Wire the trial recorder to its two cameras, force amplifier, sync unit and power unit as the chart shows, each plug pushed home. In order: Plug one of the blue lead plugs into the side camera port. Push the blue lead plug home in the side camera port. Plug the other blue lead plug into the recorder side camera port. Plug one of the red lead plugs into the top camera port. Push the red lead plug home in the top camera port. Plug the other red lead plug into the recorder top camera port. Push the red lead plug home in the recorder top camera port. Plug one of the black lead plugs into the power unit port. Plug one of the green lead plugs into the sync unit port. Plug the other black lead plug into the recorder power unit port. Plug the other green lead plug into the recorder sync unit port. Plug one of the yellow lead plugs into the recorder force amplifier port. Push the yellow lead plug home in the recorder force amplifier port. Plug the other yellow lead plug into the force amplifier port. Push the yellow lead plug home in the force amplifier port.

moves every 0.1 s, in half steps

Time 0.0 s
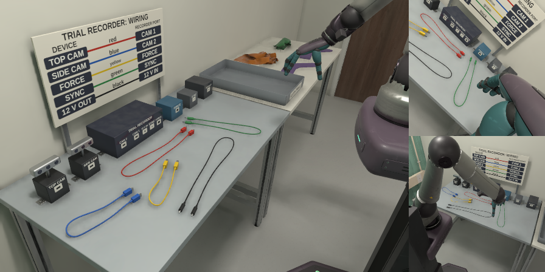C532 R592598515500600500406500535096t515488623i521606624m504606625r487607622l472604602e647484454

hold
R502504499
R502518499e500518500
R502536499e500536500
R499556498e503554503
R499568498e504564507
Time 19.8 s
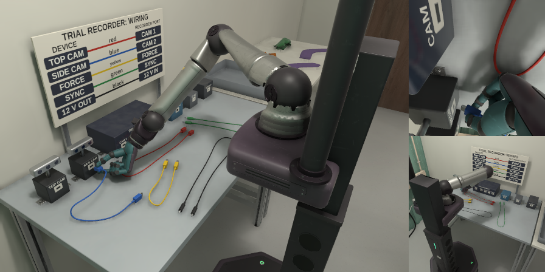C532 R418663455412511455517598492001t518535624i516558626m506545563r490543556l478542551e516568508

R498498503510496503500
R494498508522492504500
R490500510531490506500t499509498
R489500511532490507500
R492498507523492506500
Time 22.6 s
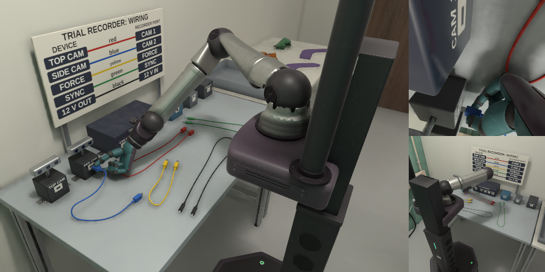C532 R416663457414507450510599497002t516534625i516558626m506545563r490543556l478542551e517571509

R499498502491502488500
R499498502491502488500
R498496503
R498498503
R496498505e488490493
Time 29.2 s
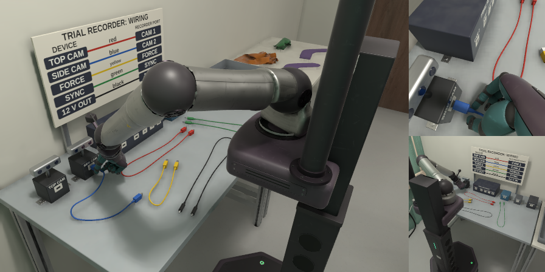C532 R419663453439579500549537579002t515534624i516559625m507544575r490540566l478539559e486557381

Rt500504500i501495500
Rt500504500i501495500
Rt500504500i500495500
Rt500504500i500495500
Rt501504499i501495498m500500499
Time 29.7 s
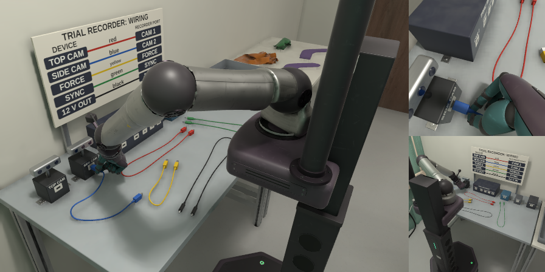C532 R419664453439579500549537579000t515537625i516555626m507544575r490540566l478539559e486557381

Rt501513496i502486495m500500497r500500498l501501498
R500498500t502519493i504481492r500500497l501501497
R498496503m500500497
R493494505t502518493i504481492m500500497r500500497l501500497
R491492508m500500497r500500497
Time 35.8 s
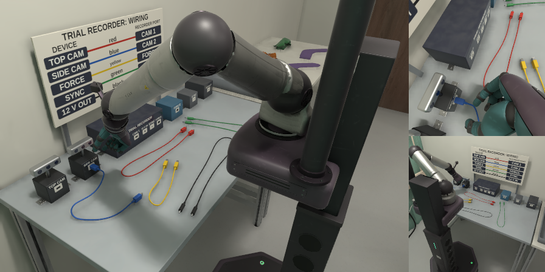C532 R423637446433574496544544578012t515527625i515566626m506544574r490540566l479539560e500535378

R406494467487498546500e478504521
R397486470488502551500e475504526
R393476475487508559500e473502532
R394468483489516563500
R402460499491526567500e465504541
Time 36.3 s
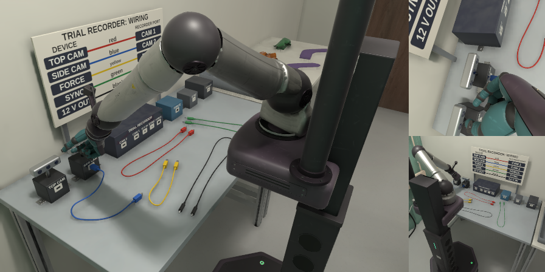C532 R402634440412547493527563573012t515527625i515566626m506544574r490540566l479539560e495536383

R416458516492536565500e463504547
R437460535495550562500e460506555
R462468552495562555500e459508559
R495482565497574543500e458512561
R530502572495586529500e458516564
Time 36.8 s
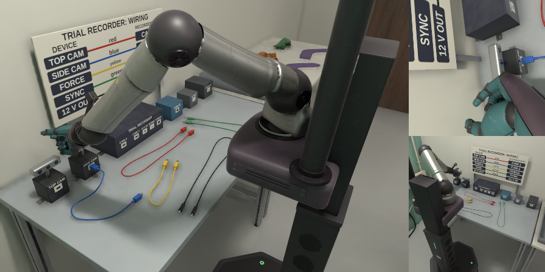C532 R389625448403509523522575563012t515527625i515566626m506544574r490540566l479539560e488537393

R564524568492594514500e458518566
R594544556486600499500
R619560532478602483500
R636568505472600468500
R643568473462596455500
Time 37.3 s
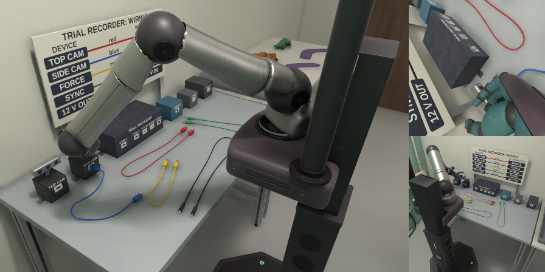C532 R407633460436513576554578531013t515527625i515566626m506544574r490540566l479539560e481540405

R642560441455588444500
R634544417447578441500
R620526398441568439500
R602506389438556439500
R585488389438546444500
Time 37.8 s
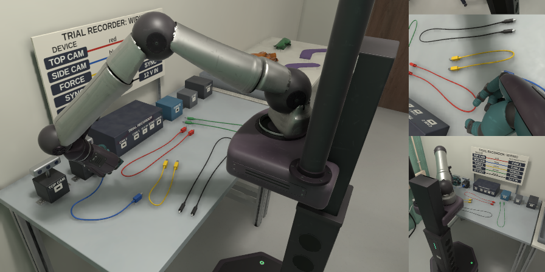C532 R434644445493555583582551473013t515527625i515566626m506544574r490540566l479539560e476543419

R566474397439538448500
R552464408443530456500
R536460424450524463500e491514534
R526462441459516471500
R518470458469512478500
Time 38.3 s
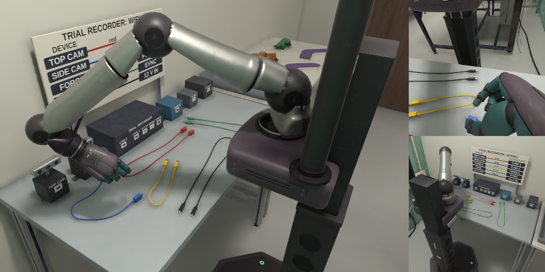C532 R445639426528578556583510444013t515527625i515566626m506544574r490540566l479539560e474545427

R511480476480506487500
R507490488
hold
hold
hold
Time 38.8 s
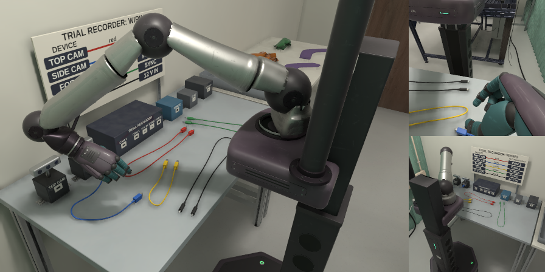C532 R447637422534581548581500442013t515527625i515566626m506544574r490540566l479539560e474546429

R502524501
R503552502
R503584502
R503602502
R503604500
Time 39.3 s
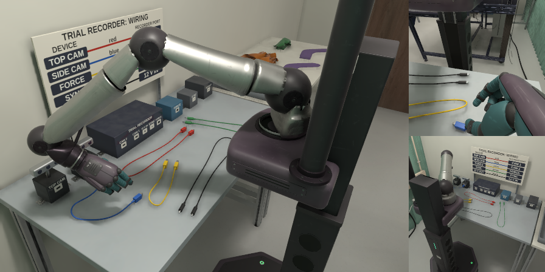C532 R447649422534581548581500442013t515527625i515566626m506544574r490540566l479539560e472553429

R504598501
R504582501
R503566502
R502544501
hold
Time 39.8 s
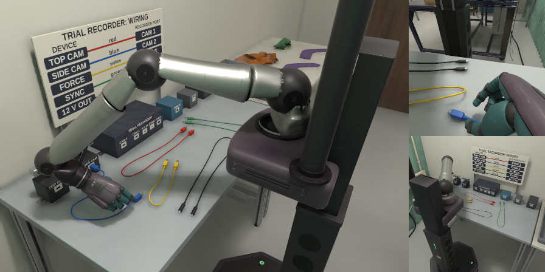C532 R447663422534581548581500442013t515527625i515566626m506544574r490540566l479539560e469566428

R503508500
hold
hold
hold
R510500510500502500500
R518504522
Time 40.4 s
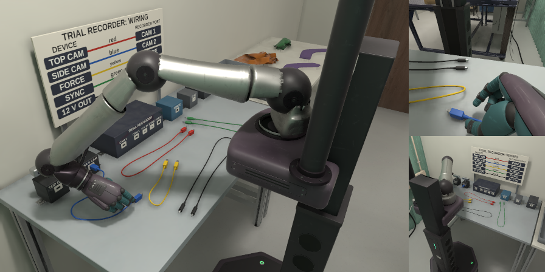C532 R447664423534581548581500442013t515527625i515566626m506544574r490540566l479539560e469566428

R525508530
R528512532
R525520527
R522524524
R516528518
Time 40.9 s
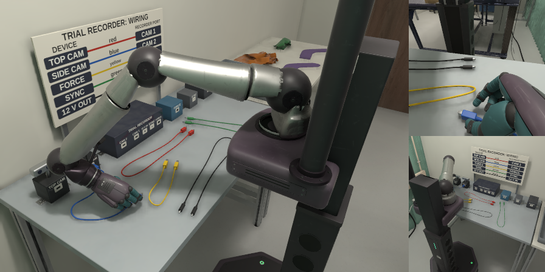C532 R451668428535581548581500441013t515527625i515566626m506544574r490540566l479539560e469565431

R510528513
R508520506
hold
hold
Rt500506500i500495500
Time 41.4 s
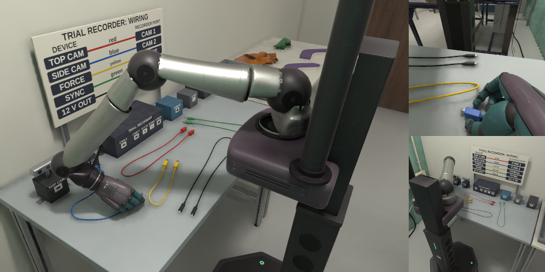C532 R452671429535581548581500441012t515527625i515566626m506544574r490540566l479539560e469567432

hold
Rt500506500i500494500
Rt500505500i501494500
Rt500505500i501494500
Rt500503500
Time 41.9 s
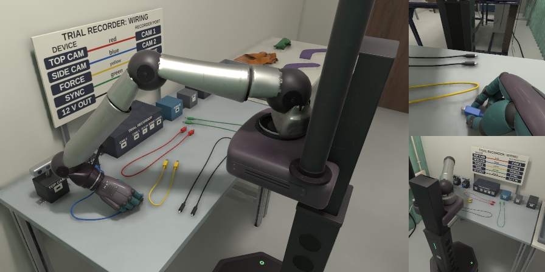C532 R452671429535581548581500441002t515534625i516559626m506544574r490540566l479539560e469567432

Rt500507497i501493497m500500499l500500499
Rt501514495i502486494m500500497r500500497l500500497
Rt502519492i503482492
Rm500500497r500500497l501500497
Rm500500497r500500497l501501497
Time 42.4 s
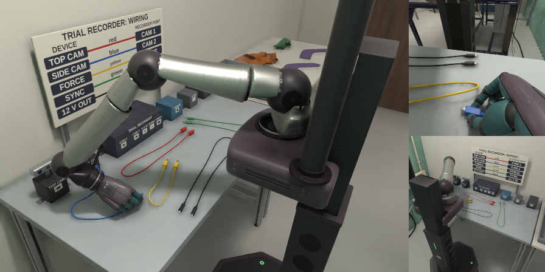C532 R452671429535581548581500441000t515536624i517558625m506544571r490540563l479539557e469567432

Ri502482493m500500497
Rt502517494m500500497r500500497l500500498
Rm500500497r500500497l500500498
hold
R502496501500500503500m500500497r500501498l500501498
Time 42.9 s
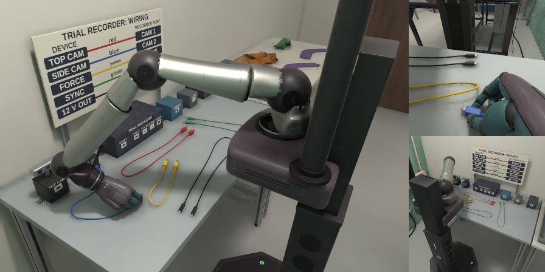C532 R452671429535581548581500441000t515535624i516558625m506544567r490540559l479540553e469567432

R503480505502494507500
R504464508504488511500t503518494m500500497r500501498e510444485
R506454515506478518500
R507454521507470526500m500501498r499501499l500501499
R506460528508466532500
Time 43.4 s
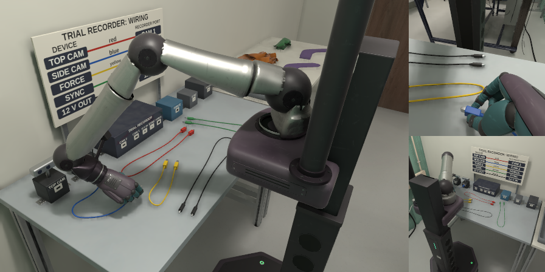C532 R452665432520582554587511451001t516535624i516558625m506545563r490541557l478541552e471557430

R507464531507464533500
R507470533507464533500r500502499
R507472536506464535500
R506476538503464535500
R505478539503464535500
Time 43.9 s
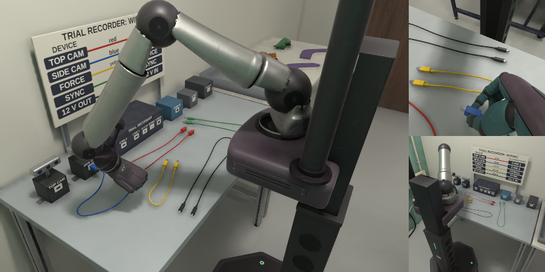C532 R452659439487581558591533474001t516535624i516558625m506545563r490543556l478542551e477539426

R505482542500464536500
R505484542500464536500
R505486545497464536500
R504486546494464536500
R504488546494464536500
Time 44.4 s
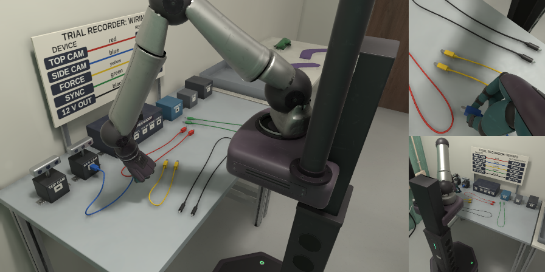C532 R450657447455574550584554495001t516535624i516558625m506545563r490543556l478542551e485526425

R503490548492466537500
R505492549490466535500
R503494551488466534500
R503496551487466536500
R503498551486466535500
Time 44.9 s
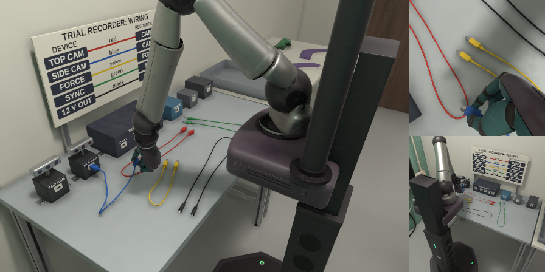C532 R449655457429562532568573508001t516535624i516558625m506545563r490543556l478542551e490520422

R502498550481466534500e488544402
R499498553480466532500e473562421
R495496555478466534500e462568465
R493498558478466534500e450568512
R492500559478466534500
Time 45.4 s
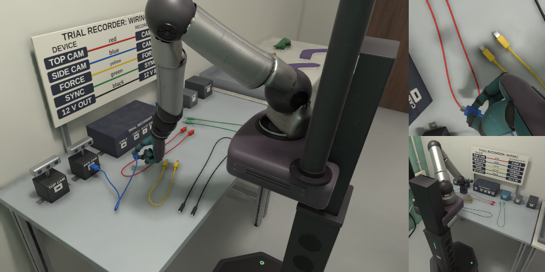C532 R448655466413548507549587510001t516535624i516558625m506545563r490543556l478542551e485530410

R490502561477468533500
R490506561475468531500
R488508561472468529500
R488512561471468528500
R485516565469468527500
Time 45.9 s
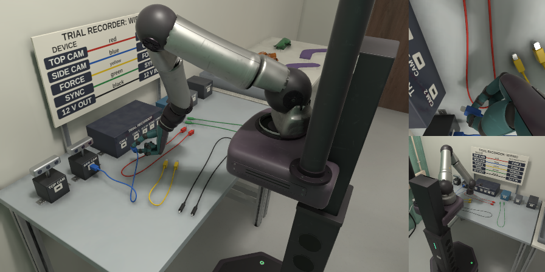C532 R444656477406529481529596502001t516535624i516558625m506545563r490543556l478542551e476541430

R481524566467470525500
R477530566470474522500
R476532557478482516500
R478532544
R485522526
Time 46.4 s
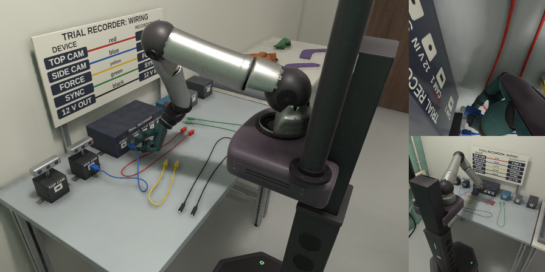C532 R440661487408514464518598490001t516535624i516558625m506545563r490543556l478542551e474555453

hold
hold
hold
hold
R497502508500484503500
R491502511500470503500
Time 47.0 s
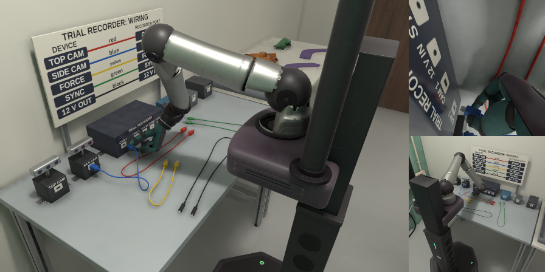C532 R439662488408513464518598490001t516535624i516558625m506545563r490543556l478542551e474557455

R488504519499458504500
R486504517499456504500
R492504514499466504500t501518494
hold
hold
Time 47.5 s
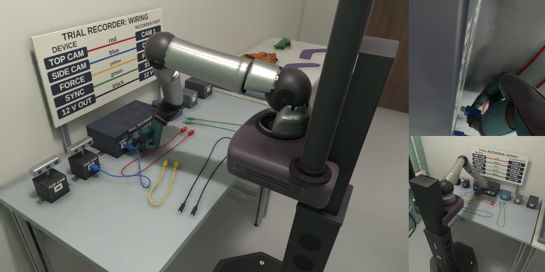C532 R437664490419511442517598494001t515536624i516558625m506545563r490543556l478542551e474564460

hold
R503498500
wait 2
R502498501496500499500
R500496503491498498500
R499498502490498500500
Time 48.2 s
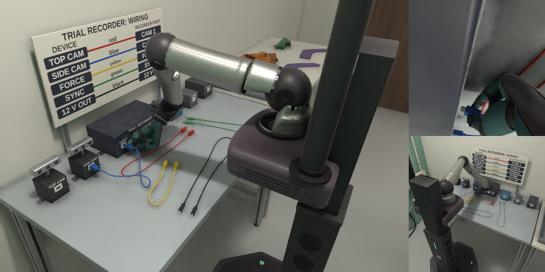C532 R437663490420510441518598493001t515536624i516558625m506545563r490543556l478542551e475565461

R498498503
R498498503
R496498505
R495498503
R495498503
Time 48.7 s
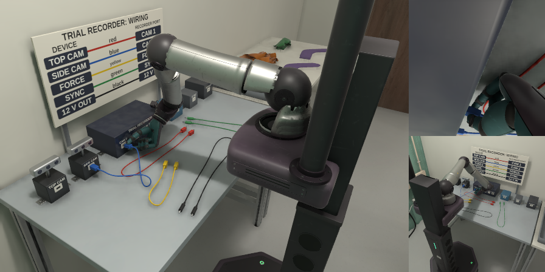C532 R436663491421508440518598490001t515536624i516558625m506545563r490543556l478542551e475566463

R495498503
hold
hold
R499498502
hold
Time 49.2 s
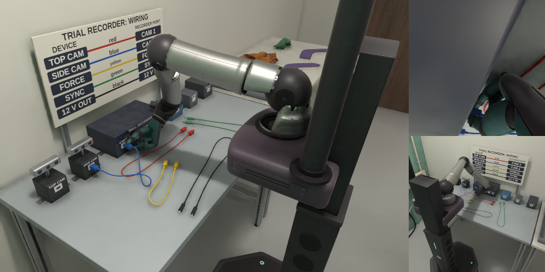C532 R435663491421508440518598490001t514536624i516558625m506545563r490543556l478542551e475566463

hold
R500498500
R503498500
R505498497
R508498496
R512498494
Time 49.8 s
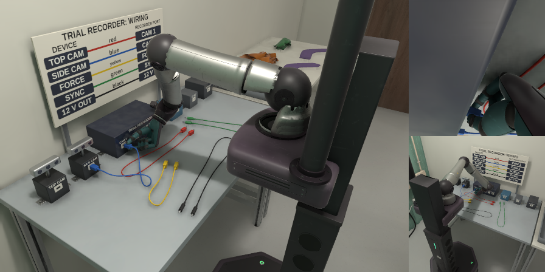C532 R436663491421508440518598490001t515536624i516558625m506545563r490543556l478542551e475566463

R513498493
R512498494
hold
hold
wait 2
R499498502498502496500
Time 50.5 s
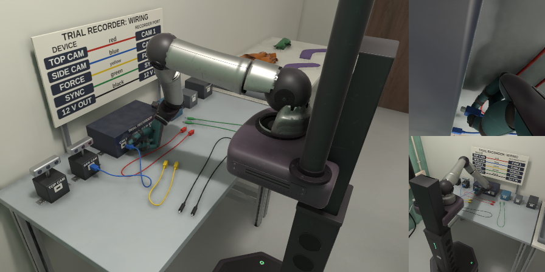C532 R437663490421508440518598490001t515536624i516558625m506545563r490543556l478542551e475565463

R496498502498502493500t503517494
R493498502
hold
R496498502
R495498503
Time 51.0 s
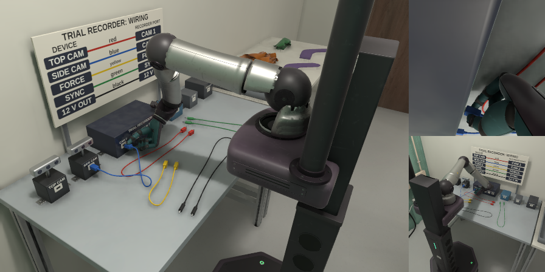C532 R436663490420510440520597489001t516536624i516558625m506545563r490543556l478542551e475565462

R493498505
R493500505
hold
hold
hold
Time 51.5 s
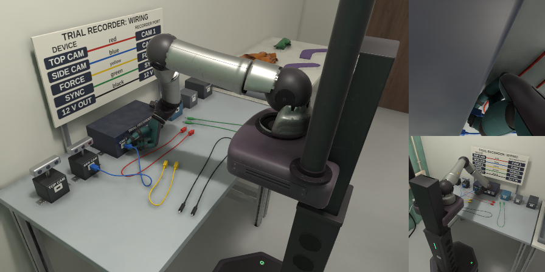C532 R435663491420510440521597488001t514536624i516558625m506545563r490543556l478542551e475566462

R500498500
R503498500
R505498497
R508498496
R512498494
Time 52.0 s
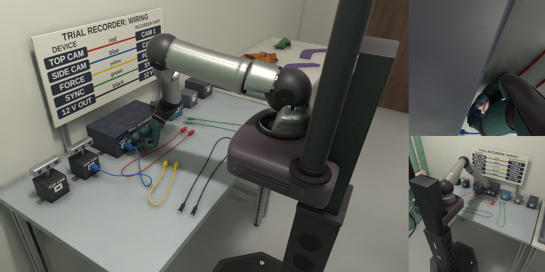C532 R436663491420510440520597489001t515536624i516558625m506545563r490543556l478542551e475565462

R513498493
R512498494
hold
hold
hold
hold
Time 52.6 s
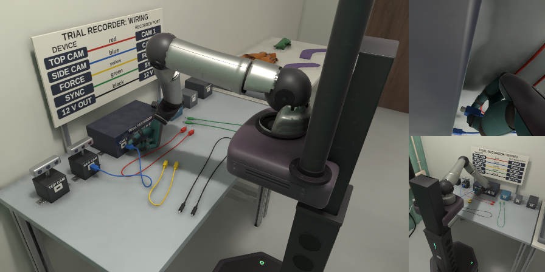C532 R437663490420510440520597489001t515536624i516558625m506545563r490543556l478542551e475565462

R502498501503506502500
R502498501505512507500
hold
hold
hold
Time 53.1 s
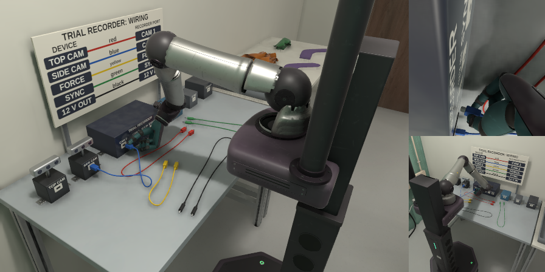C532 R437663490417509445517598490001t515536624i516558625m506545563r490543556l478542551e475563461

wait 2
R500498503503500500500
R499498504
R498498506t503518493
hold
R498498503
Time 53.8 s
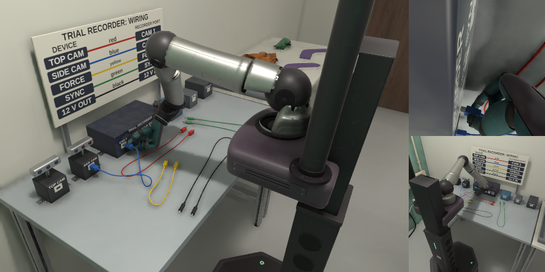C532 R437663491417510445517598491001t515536624i516558625m506545563r490543556l478542551e475563461

R498498503
R495498503
R493498505
hold
hold
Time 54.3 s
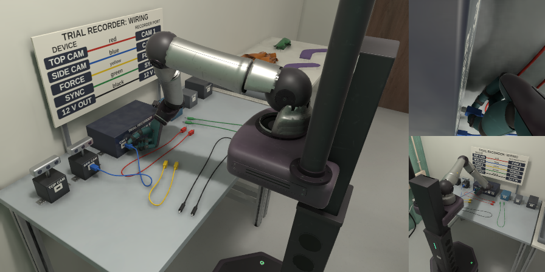C532 R436663491417510445518598491000t514536624i516558626m506545563r490543556l478542551e475564461

hold
R499498502t505517494
R500498500
R504498498
R508498496
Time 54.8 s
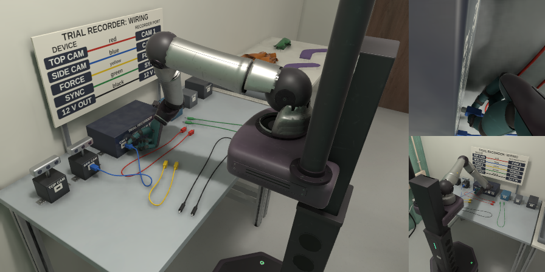C532 R436663491417510445518598491001t514536624i516558626m506545563r490543556l478542551e475564461

R509498495
R513498493
hold
hold
hold
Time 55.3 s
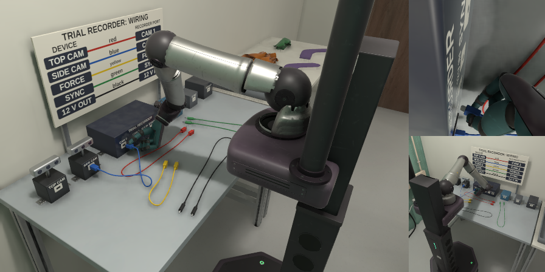C532 R438663490417510445517598491001t517536624i516558626m506545563r490543556l478542551e475563461

hold
R500498500505496504500
R497498500511492506500
R497498500511492506500
hold
hold
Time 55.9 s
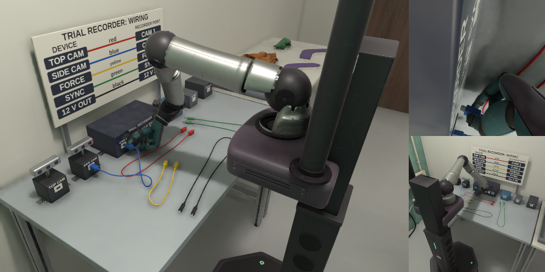C532 R437663490419510443515599496001t517536624i516558626m506545563r490543556l478542551e475563460

hold
hold
R500500500502498501500
R497502500
R494502501
R494500501502500501500
